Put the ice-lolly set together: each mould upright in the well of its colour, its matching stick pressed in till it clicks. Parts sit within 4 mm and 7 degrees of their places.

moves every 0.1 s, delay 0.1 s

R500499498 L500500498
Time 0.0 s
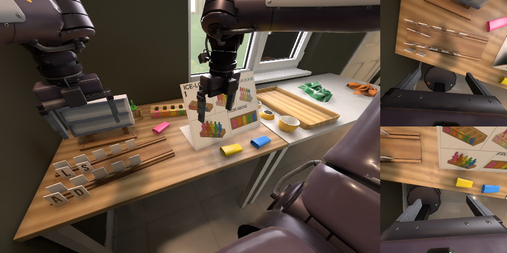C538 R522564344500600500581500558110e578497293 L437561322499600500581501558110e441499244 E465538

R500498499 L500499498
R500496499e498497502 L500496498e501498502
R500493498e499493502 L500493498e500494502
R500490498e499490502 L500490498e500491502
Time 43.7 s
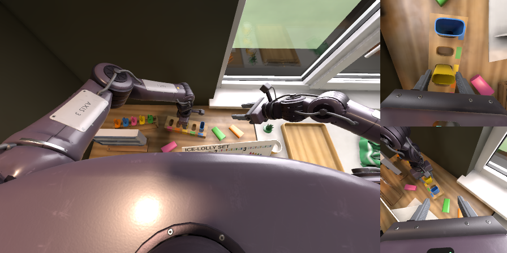C566 R554636326449577539566506575067e631557242 L495694339500600499478500402066e448574309 E500566

R462519495499482500500 L494467501500494500500
R455523494500481499500 L489462501500488499500
R452525492500482498500 L481460502501484499500
R452526491501483498500 L473461502501483499500e466476501
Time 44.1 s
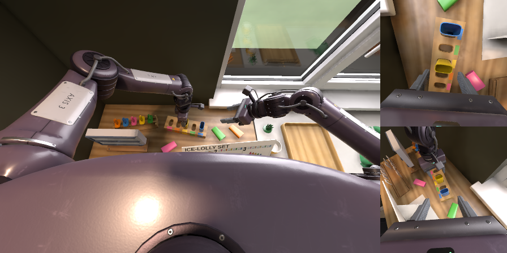C566 R538643325441577524545507589067e623581249 L493681339501600500487500401068e440565311 E500566

R453527490501483497500 L468462502501482499500e465476498
R455527489502484496500 L466462502501481500500
R456527489502484496500 L464462502501482500500
R456528489502484496500 L462462502502482499500
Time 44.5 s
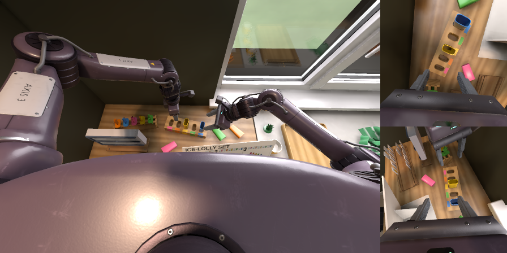C566 R518655321440579510521504598067e611596260 L480664341501600503515502401068e423555309 E500566

R456527489503484495500 L461462502502482499500
R457528487503484494500 L461463501502482499500
R459529487503484494500 L462464500502482499500e467482479
R460529487503484493500 L463465499503482500500e470482478
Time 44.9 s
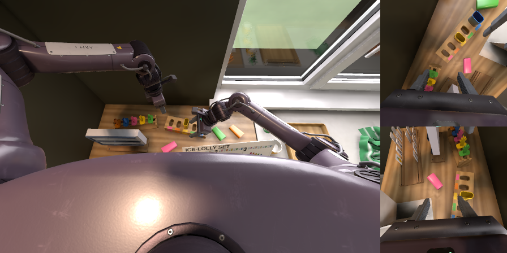C566 R499668317445583498496500600067e595604270 L464647342502600507541505409068e405547301 E500566

R463528487503484493500 L467468499503482500500
R466527487504484492500 L473472499503483499500
R470528487504484492500 L482481499503487499500
R473527488503484492500 L491489499502491500500
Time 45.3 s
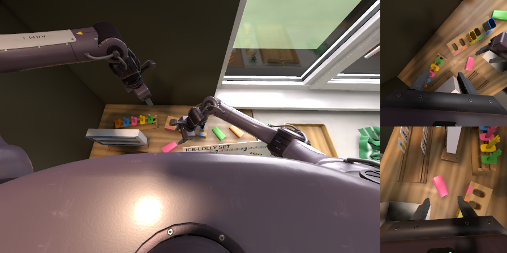C566 R483681311456589489471498596067e576608280 L450634342501599512564508424068e393541291 E500566

R478528489503485491500 L498495499
R483527491503486491500
R490523493502489493500
R495516496502492495500
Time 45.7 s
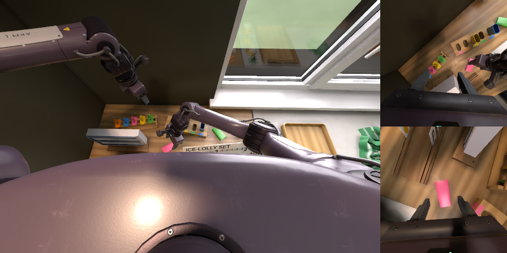C566 R473694307471594484449499586067e557606285 L447631342500599514570510430068e392540289 E500566

R499508498
hold
hold
hold
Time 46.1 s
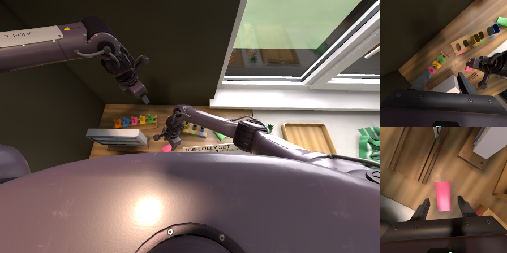C566 R471699306477596484443500582067e550605286 L447631342500599514570510430068e392540289 E500566

hold
hold
hold
R502499498 L502499498
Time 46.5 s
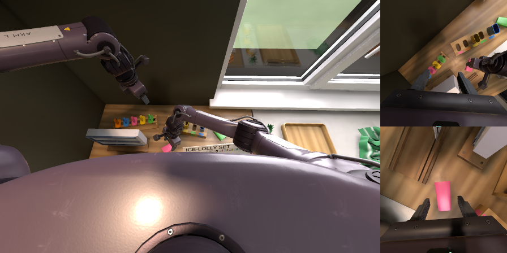C566 R471699306477596484443500582067e550605286 L447631342500599513570509429068e392540289 E500566

L503499498
hold
hold
hold
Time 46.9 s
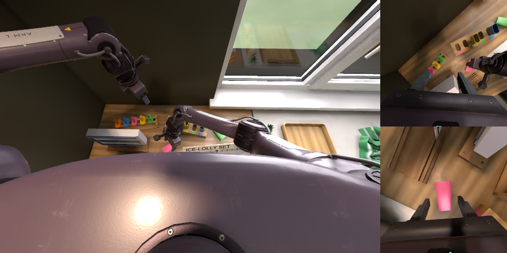C566 R471699306477596484443500582067e551606285 L447631342500599513570510429068e392540290 E500566

R499508499
R499518498
R499522497501500499500
R499522498501500499460 L501499499
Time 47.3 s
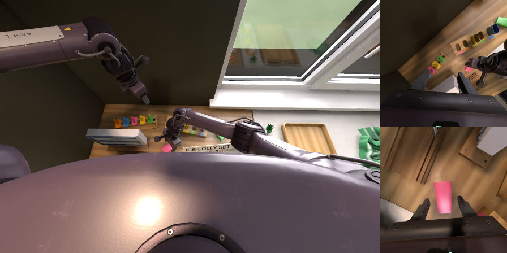C566 R471704306477596484443500582067e548606285 L447631342500599513570510429068e392540290 E500566

R499519498500500500460
R499513498500500500460
R500506498
R501501498501500500460
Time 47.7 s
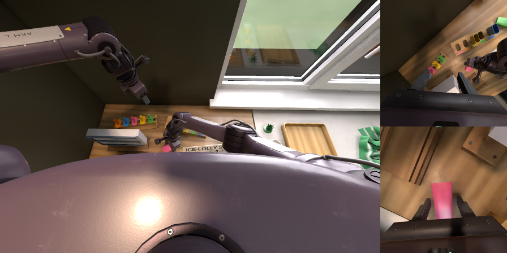C566 R470712305478596484443501582055e541606283 L448631342500599513570509429068e392540290 E500566

R502499499501500501460
R502499499500500500490
R501499499500500500490
R501499499500500500490
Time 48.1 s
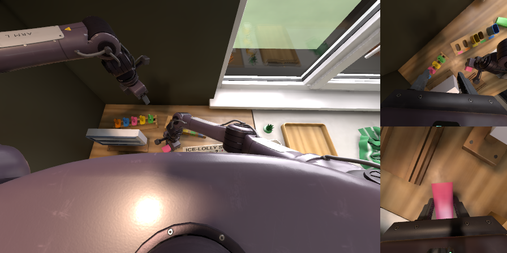C566 R470712305478596484443500582045e541606283 L448631342500599514570510429068e392540290 E500566

hold
hold
R501499499
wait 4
R502499499
hold
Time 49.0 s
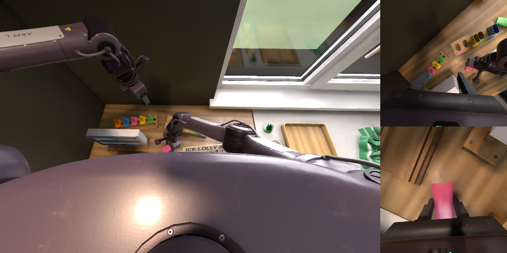C566 R470712305477596484443500582045e541606283 L448631342500599513570510429068e392540290 E500566

hold
hold
R501490499500500501500 L502494499501501499500
R501482500499501504500 L502490499502502497500
R502477506496503509500 L505492499503506494500
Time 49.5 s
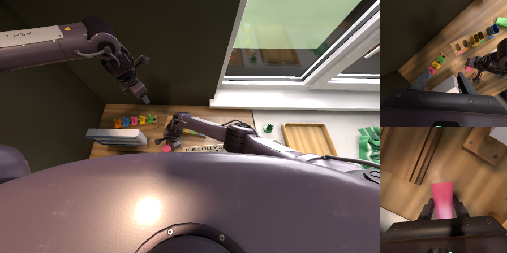C566 R470710305477596484443500582045e543606283 L448630342501599514570509429068e392540289 E500566

R504474512493506513500 L509498498504510491500
R506469519492507516500 L511502498505511489500
R508465523493507517500 L513504498506511488500
R510461527494507517500 L515505499506512489500
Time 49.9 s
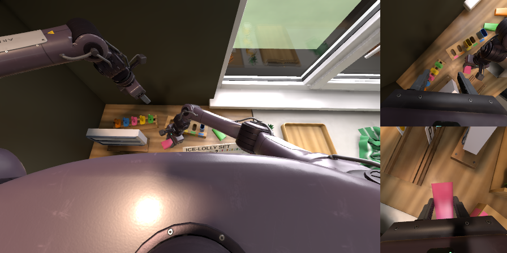C566 R471699311459589479450498587045e554606285 L451629342515597518562505421068e386542283 E500566

R512459529494507517500 L517507497506512489500
R513457531495507517500 L519508497507512489500
R513456532495507518500 L520509497507512490500
R514456533496507518500 L523510496507513490500e498507499
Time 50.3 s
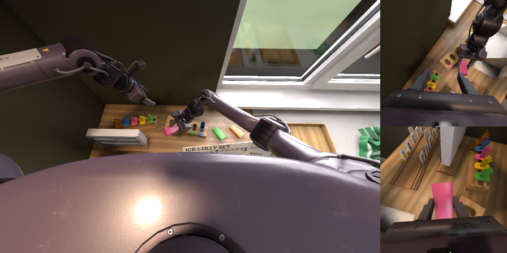C566 R476682324436574478461494592045e566604287 L457632342535591523547504412068e381547276 E500566

R514457532497508518500 L526512495507513491500
R513459529497508518500 L528513496507513492500
R512464525498507517500 L528515496506513493500
R508475517499505513500 L522513497505510495500
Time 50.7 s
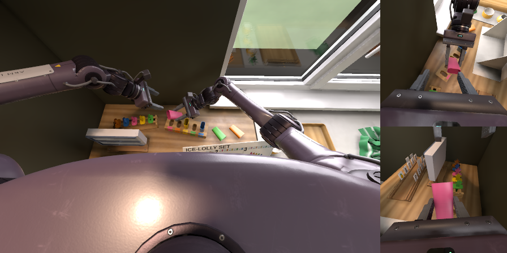C566 R481663338417553483474490596045e573602288 L468638340551583523529508405068e382550277 E500566

R504486509500503509500 L516510498504507497500
R502493503500502505500 L508505499
L503501498501501499500
hold
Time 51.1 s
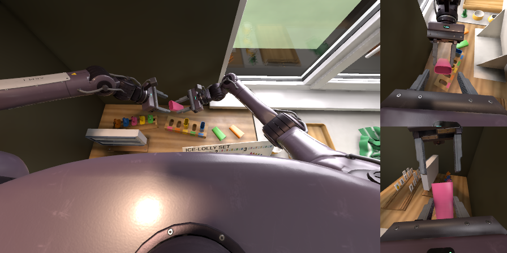C566 R484656344409540487481488597045e574602288 L475642340558579521519512403068e384553280 E500566

hold
hold
hold
L506506502
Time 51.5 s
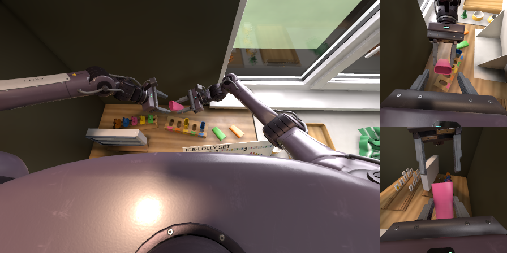C566 R484656344409540487481488597045e574602288 L475642340558578521519512403068e384554280 E500566

L511512504500500501500
L514515505
L514515505500500500460
L512514503500500500460e513506514
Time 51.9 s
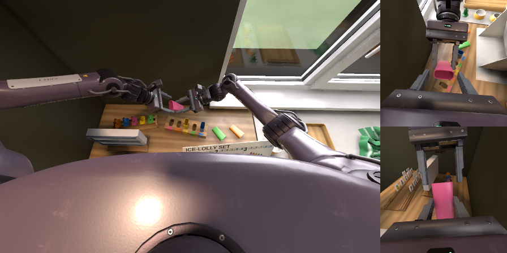C566 R484656344409540487481488597045e574602288 L480648342558579521519512402068e387556284 E500566

L508509501500500500460
L504504499
L501501498500500500460
L501499499500500500460
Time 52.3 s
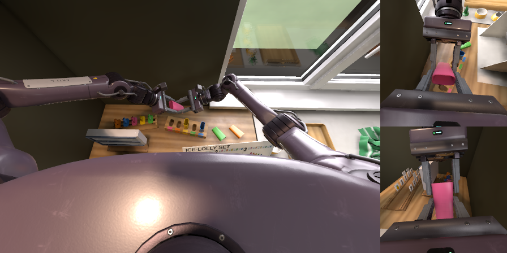C566 R484656344409540487481488597045e574602288 L482652343558579520518512402050e390558288 E500566

L501499499500500500490
L501499500500500500490
L501499500500500500490
hold
hold
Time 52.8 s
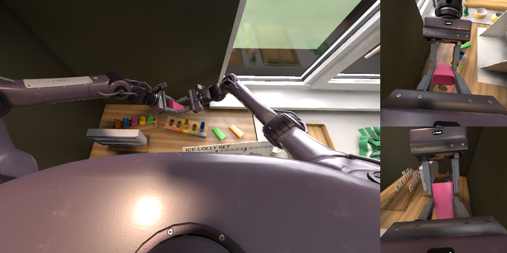C566 R484656344409540487481488597045e574602288 L482652343558579520518511402049e390558288 E500566

hold
hold
R500499497500500501519
hold
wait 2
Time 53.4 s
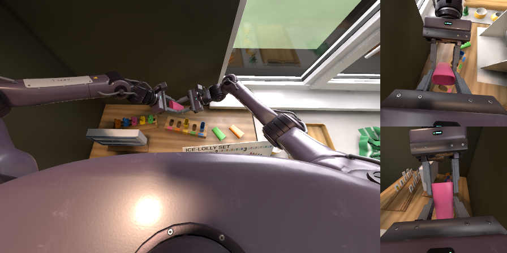C566 R483656343409540487481488597057e574602287 L482652343558579520518512402049e391558288 E500566

L500500498
hold
R501499499
hold
R506496499
